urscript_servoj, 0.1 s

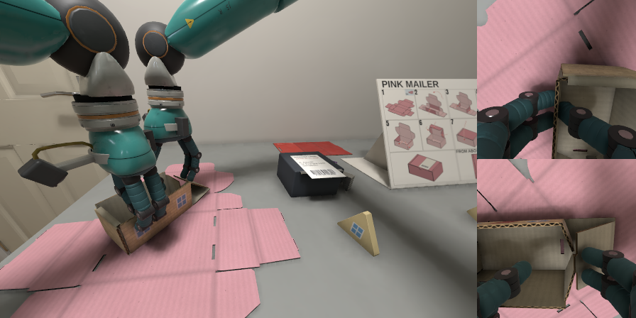R joints 104 59 -105 100 -78 58 -47, 474 -174 867, -1 8 -100, 22 -97 -8, 48, tips 0 -33 145, 12 32 147, -12 32 146. L joints 96 17 -80 82 -96 82 98, 416 -94 858, 0 0 -100, 97 23 0, 0, tips 0 8 144, 12 -6 145, -12 -6 145. Torso joints 468. Base. Head -45 25. Camera 172 -65 1050, 64 -64 -42, -71 -71 0
servoj([1.8177, 1.0257, -1.8404, 1.7403, -1.3533, 1.0107, -0.8150]) # right
rq_move(158) # right
set_thumb([0.000, -0.033, 0.145]) # right
set_index([0.012, 0.032, 0.147]) # right
set_middle([-0.012, 0.032, 0.146]) # right
servoj([1.6677, 0.2919, -1.4044, 1.4270, -1.6707, 1.4295, 1.7069]) # left
rq_move(255) # left
set_thumb([0.000, 0.008, 0.144]) # left
set_index([0.012, -0.006, 0.145]) # left
set_middle([-0.012, -0.006, 0.145]) # left
set_torso([0.468])
set_base([0.000, 0.000, 0.0000])
set_head([-0.7849, 0.4375])

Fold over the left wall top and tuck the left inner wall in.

servoj([1.8322, 1.0393, -1.8305, 1.7462, -1.3393, 1.0285, -0.8220]) # right
rq_move(173) # right
set_thumb([0.000, -0.027, 0.144]) # right
set_index([0.012, 0.027, 0.146]) # right
set_middle([-0.012, 0.028, 0.145]) # right
servoj([1.6604, 0.2877, -1.4103, 1.4175, -1.6784, 1.4193, 1.7016]) # left
set_thumb([0.000, -0.010, 0.135]) # left
set_index([0.012, 0.009, 0.138]) # left
set_middle([-0.012, 0.008, 0.139]) # left
